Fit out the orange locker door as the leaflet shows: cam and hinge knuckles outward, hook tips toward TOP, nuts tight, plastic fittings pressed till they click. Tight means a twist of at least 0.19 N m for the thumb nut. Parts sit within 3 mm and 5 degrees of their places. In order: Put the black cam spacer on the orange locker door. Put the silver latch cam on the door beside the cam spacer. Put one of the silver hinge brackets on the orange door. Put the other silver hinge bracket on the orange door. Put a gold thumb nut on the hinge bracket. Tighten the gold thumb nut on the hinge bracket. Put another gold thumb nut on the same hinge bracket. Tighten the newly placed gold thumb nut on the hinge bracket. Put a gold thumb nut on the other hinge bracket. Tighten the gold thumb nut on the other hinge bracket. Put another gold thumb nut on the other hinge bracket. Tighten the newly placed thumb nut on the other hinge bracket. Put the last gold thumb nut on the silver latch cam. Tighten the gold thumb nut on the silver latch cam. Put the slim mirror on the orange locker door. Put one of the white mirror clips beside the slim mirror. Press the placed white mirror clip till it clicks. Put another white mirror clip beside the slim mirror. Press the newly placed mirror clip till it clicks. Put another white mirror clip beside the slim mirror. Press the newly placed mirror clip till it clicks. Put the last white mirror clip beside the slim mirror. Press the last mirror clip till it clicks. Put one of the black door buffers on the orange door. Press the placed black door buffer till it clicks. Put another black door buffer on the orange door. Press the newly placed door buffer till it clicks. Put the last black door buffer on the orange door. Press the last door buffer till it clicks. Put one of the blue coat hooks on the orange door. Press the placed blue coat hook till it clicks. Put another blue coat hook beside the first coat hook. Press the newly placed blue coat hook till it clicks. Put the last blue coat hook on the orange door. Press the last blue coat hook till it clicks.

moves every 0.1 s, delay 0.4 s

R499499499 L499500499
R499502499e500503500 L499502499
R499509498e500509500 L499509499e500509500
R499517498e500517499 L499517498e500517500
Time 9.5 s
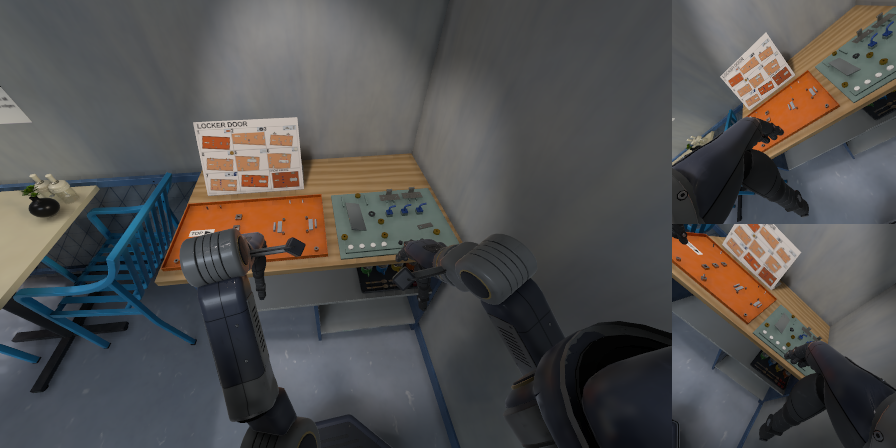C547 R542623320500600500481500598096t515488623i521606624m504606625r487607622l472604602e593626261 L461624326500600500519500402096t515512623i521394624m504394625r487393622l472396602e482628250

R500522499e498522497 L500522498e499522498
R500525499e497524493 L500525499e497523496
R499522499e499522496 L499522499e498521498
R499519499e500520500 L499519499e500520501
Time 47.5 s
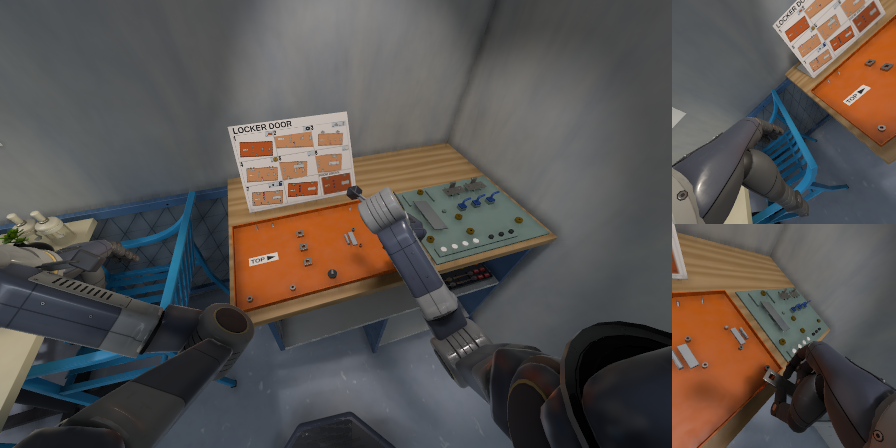C547 R541636352499600500577500563008t519531607i518561609m506545563r490543556l478542551e558631284 L396615313499600500519500402096t515512623i521394624m504394625r487393622l472396602e453615285

R486499497500506500500e474498496
R486499497501506500500e476497496
R484500497501506500500e476496496
R470507495500510500500e465492494
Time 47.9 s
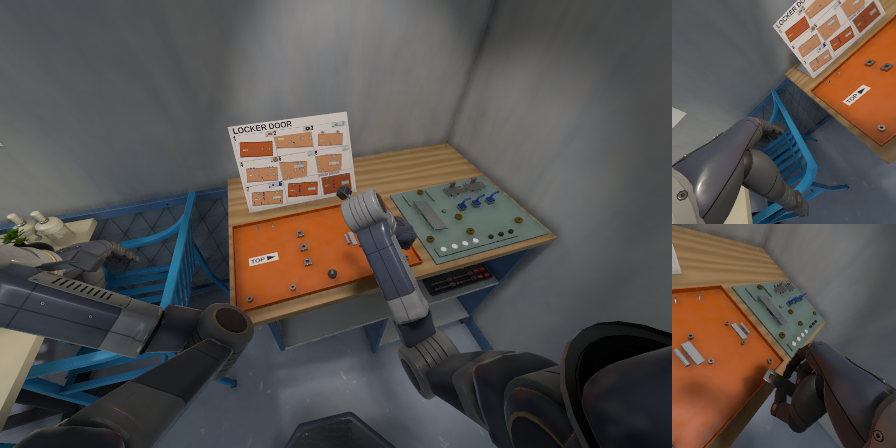C547 R535637351500600500583500555008t519531607i518561609m506545563r490543556l478542551e541632281 L396615313499600500519500402096t515512623i521394624m504394625r487393622l472396602e453615285

R453516493500515500500e454487490
R450525492500513500500e457487486
R458531492500508500500e467489484
R468531493500504500500e480493489
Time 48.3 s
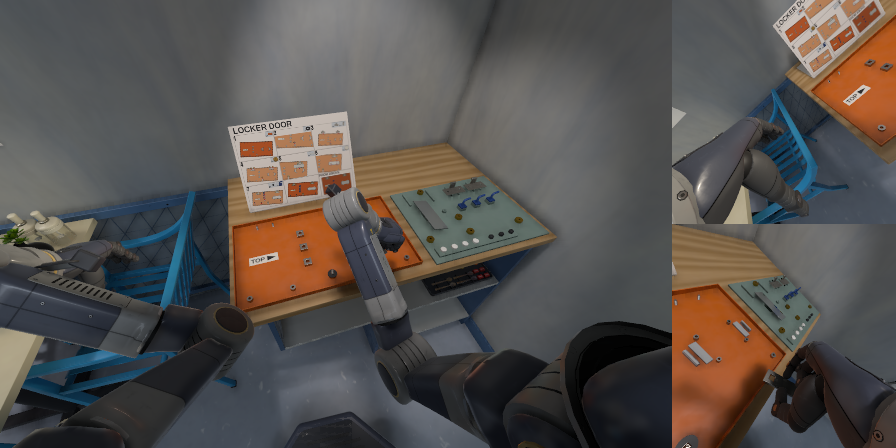C547 R527637350500600500589500546008t518531607i518561609m506545563r490543556l478542551e528630279 L396615313499600500519500402096t515512623i521394624m504394625r487393622l472396602e453615285

R475528495500502500500e490495495
R484525497500502501500
R492521498500501501500
R498515499
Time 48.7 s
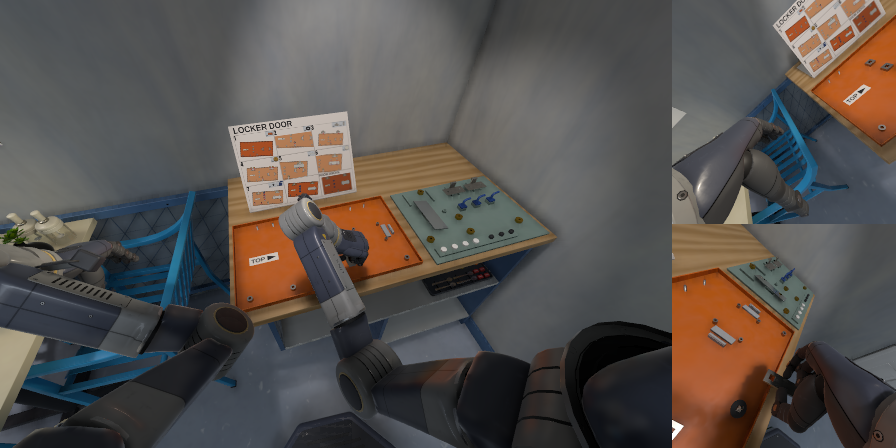C547 R509647347500600500595500531008t518531607i518561609m506545563r490543556l478542551e516626273 L396615313499600500519500402096t515512623i521394624m504394625r487393622l472396602e454615285

R501509499
R501504499
hold
hold
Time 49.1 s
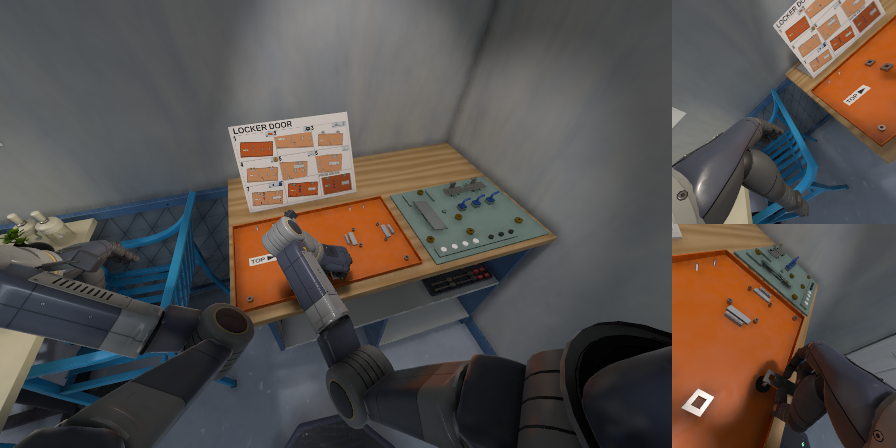C547 R501660346500600500596500529008t518531607i518561609m506545563r490543556l478542551e513625271 L396615313499600500519500402096t515512623i521394624m504394625r487393622l472396602e453615285

hold
hold
R502499500
R503500500
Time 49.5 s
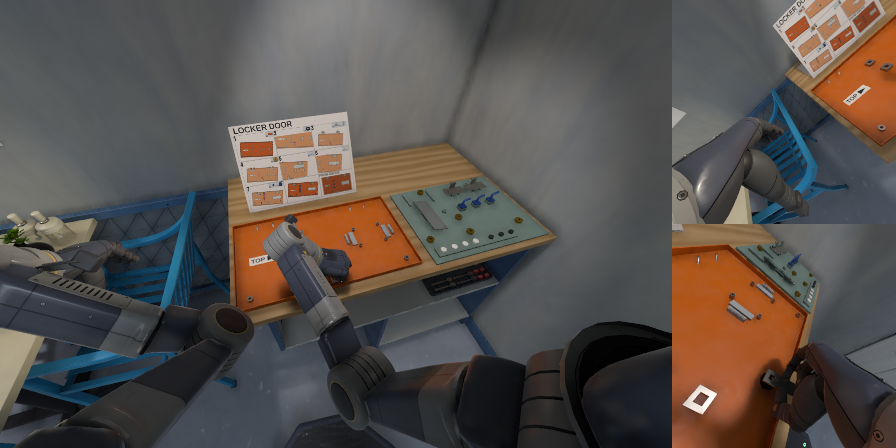C547 R501662346500600500596500529008t518531607i518561609m506545563r490543556l478542551e514625271 L396615313499600500519500402096t515512623i521394624m504394625r487393622l472396602e453615285

hold
hold
hold
hold
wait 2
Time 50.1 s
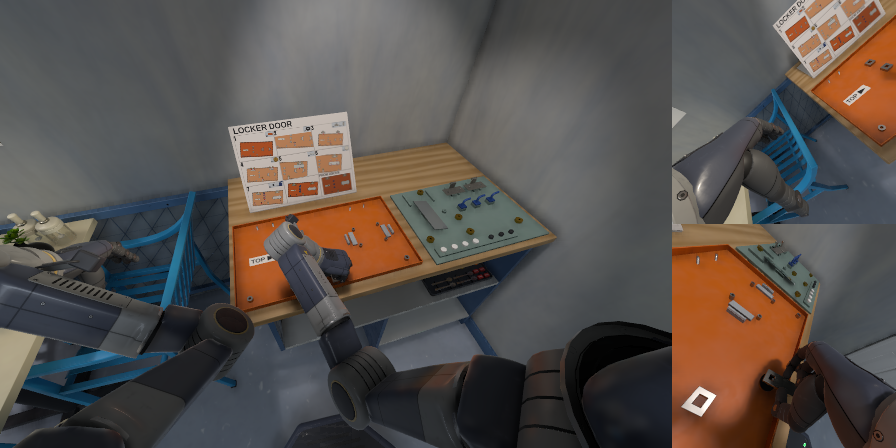C547 R501662346500600500596500529008t518531607i518561609m506545563r490543556l478542551e514625271 L396615313499600500519500402096t515512623i521394624m504394625r487393622l472396602e453615285

R501493499
R501488499
R502492497500501500500
R503499496
R502503497
R501505498
R501504499
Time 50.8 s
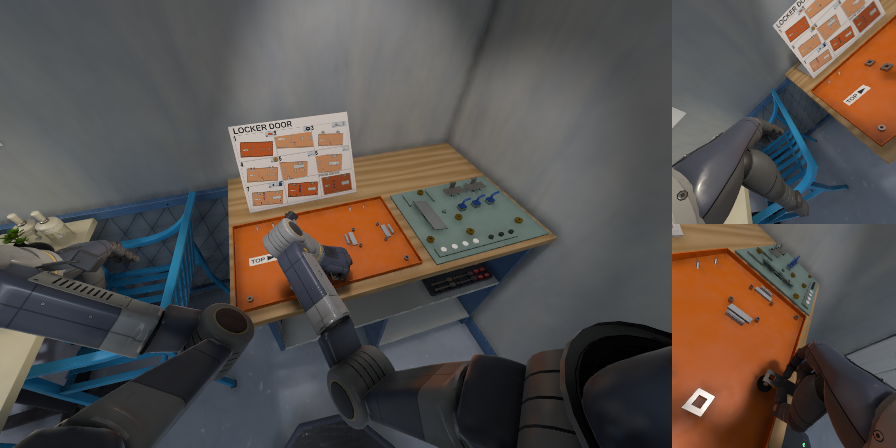C547 R501659346500600500596500529008t518531607i518561609m506545563r490543556l478542551e513625272 L396615313499600500519500402096t515512623i521394624m504394625r487393622l472396602e453615285

hold
hold
hold
hold
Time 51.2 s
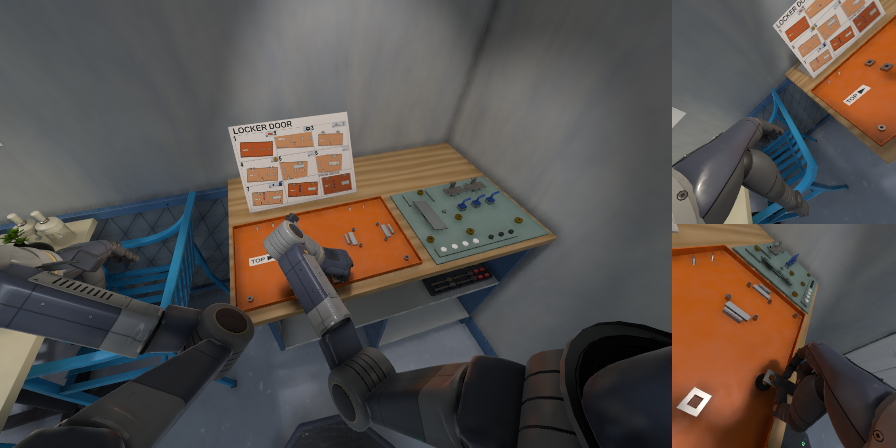C547 R502661345500600500596500528008t518531607i518561609m506545563r490543556l478542551e514626271 L396615313499600500519500402096t515512623i521394624m504394625r487393622l472396602e453615285

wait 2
R500501499
R500502499501499501500
R501504499
R501505499500499500500
R501504499
R501503499t500510495i503487492
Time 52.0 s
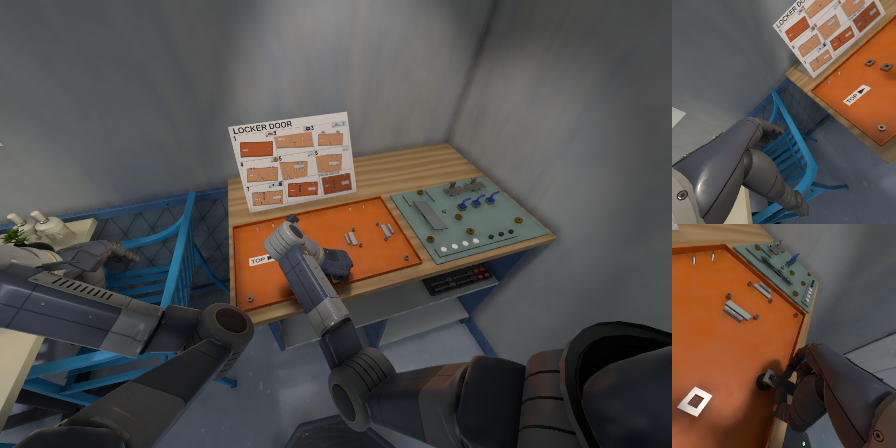C547 R502661345500600500596500528008t518531607i518561609m506545563r490543556l478542551e514626271 L396615313499600500519500402096t515512623i521394624m504394625r487393622l472396602e453615285

hold
hold
hold
R501503499
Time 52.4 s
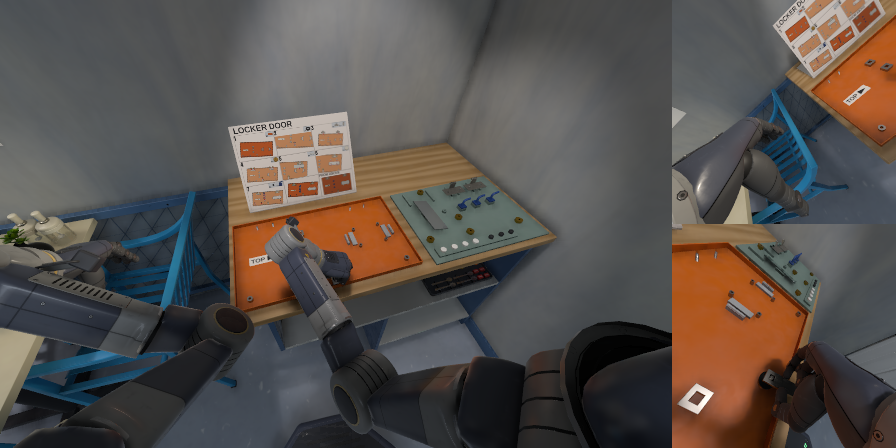C547 R502663345500600500596500529008t518531607i518561609m506545563r490543556l478542551e515626270 L396615313499600500519500402096t515512623i521394624m504394625r487393622l472396602e453615285

R501507499
R500506499
R500504500
R500503500
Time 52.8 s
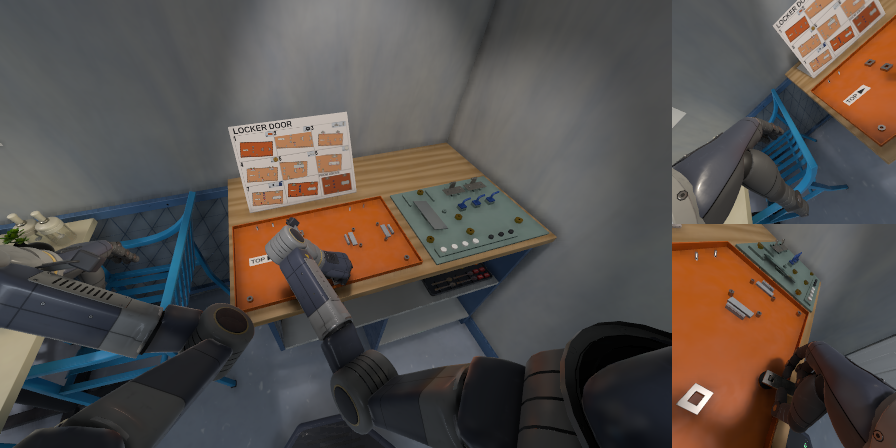C547 R502664345500600500596500529008t518531607i519561608m506545563r490543556l478542551e515627270 L396615313499600500519500402096t515512623i521394624m504394625r487393622l472396602e453615285

R501503499
hold
hold
R501500499
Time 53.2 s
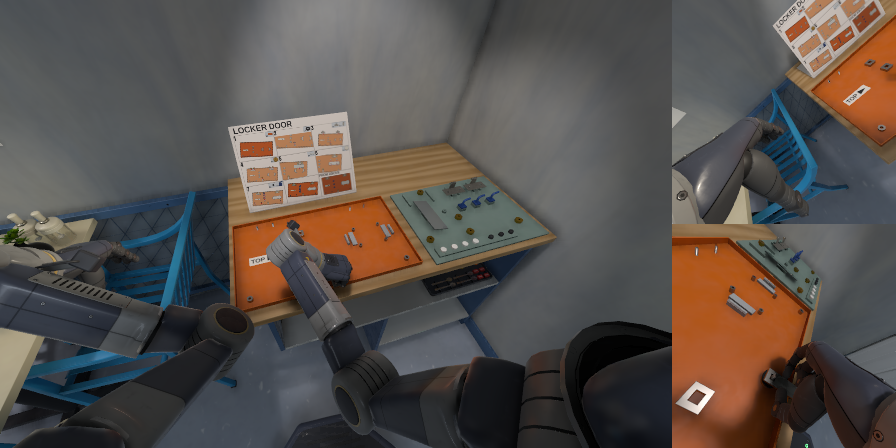C547 R502666345500600500596500529008t518531607i519561608m506545563r490543556l478542551e515627270 L396615313499600500519500402096t515512623i521394624m504394625r487393622l472396602e453615285

R501498499
R500497499
hold
hold
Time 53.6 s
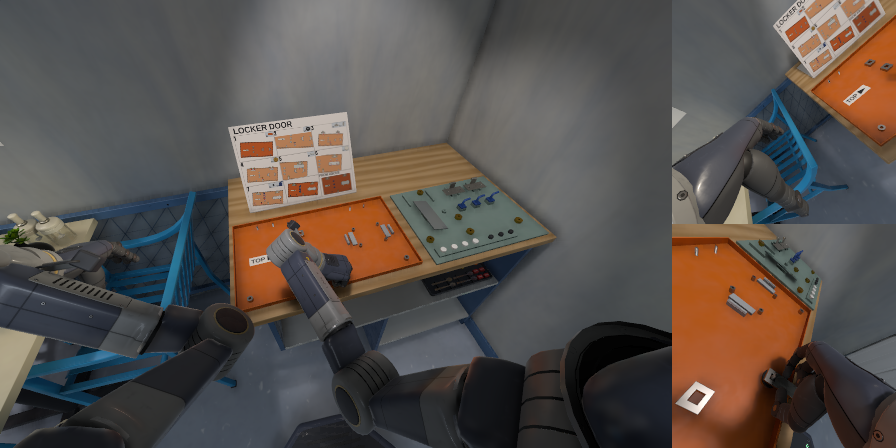C547 R502666346500600500596500529008t518531607i519561608m506545563r490543556l478542551e515627270 L396615314499600500519500402096t515512623i521394624m504394625r487393622l472396602e453615285

hold
hold
Rt501512494i501489494
hold
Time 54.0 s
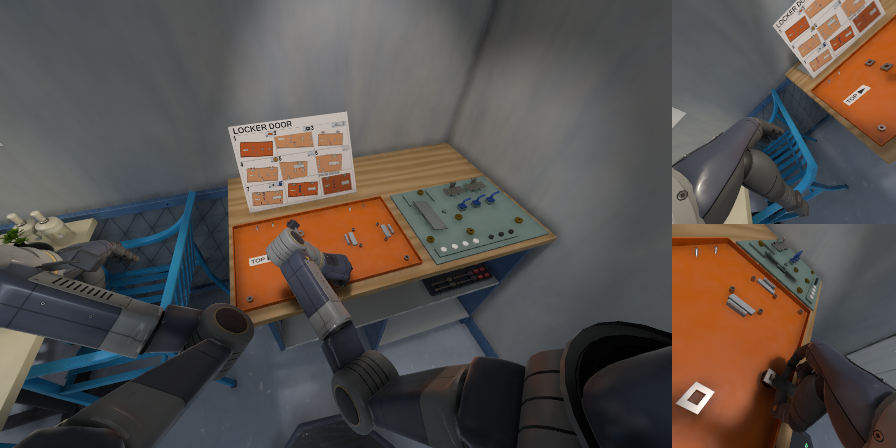C547 R502666345500600500596500529008t518531607i519561608m506545563r490543556l478542551e515627270 L396615313499600500519500402096t515512623i521394624m504394625r487393622l472396602e453615285

hold
R502500499500501500500
R502500500500502500500
R502500500
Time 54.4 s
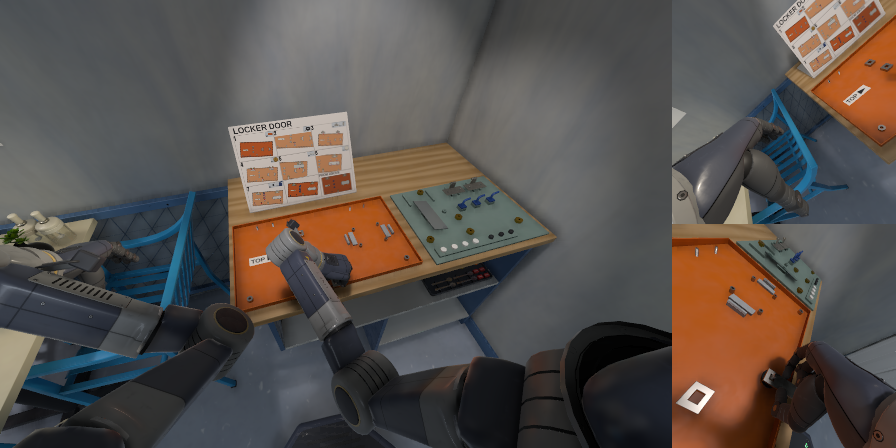C547 R501666345500600500596500529008t518531608i519561608m506545563r490543556l478542551e515627270 L396615313499600500519500402096t515512623i521394624m504394625r487393622l472396602e453615285

R502500499
R502501499
R501502499
R501502499
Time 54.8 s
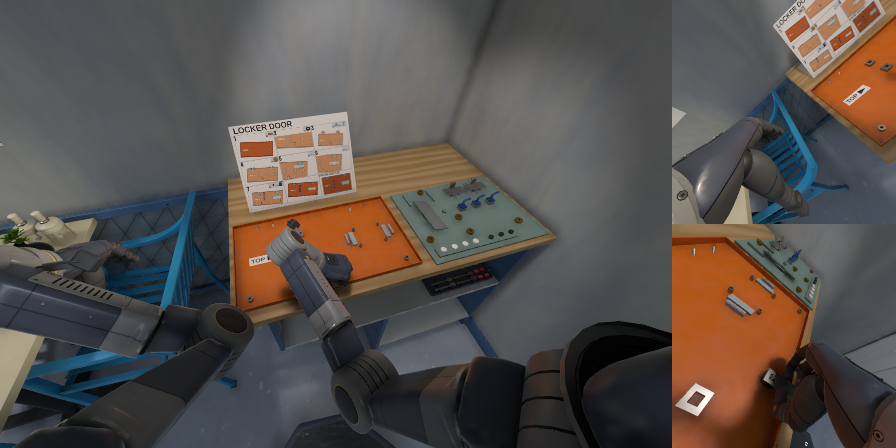C547 R502666345500600500596500528008t518531608i518561608m506545563r490543556l478542551e515626270 L396615313499600500519500402096t515512623i521394624m504394625r487393622l472396602e453615285

R501503499
hold
hold
hold
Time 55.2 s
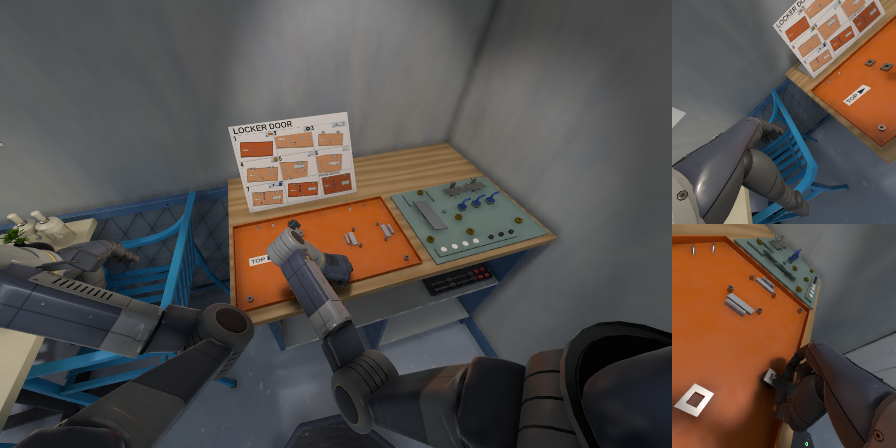C547 R502666345500600500596500528008t518531608i518561608m506545563r490543556l478542551e515627270 L396615313499600500519500402096t515512623i521394624m504394625r487393622l472396602e453615285

hold
hold
hold
hold
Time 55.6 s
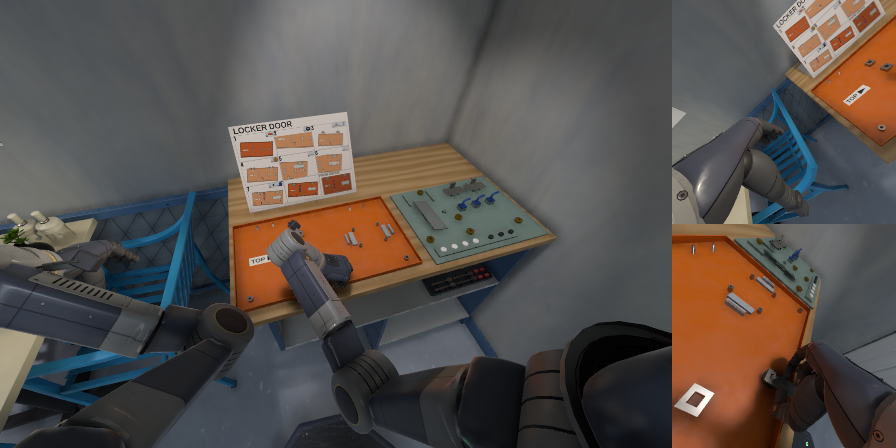C547 R502667345500600500596500528008t518531607i518561608m506545563r490543556l478542551e515627270 L396615313499600500519500402096t515512623i521394624m504394625r487393622l472396602e453615285

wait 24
R501499499
hold
hold
hold
Rt501507497i501493497
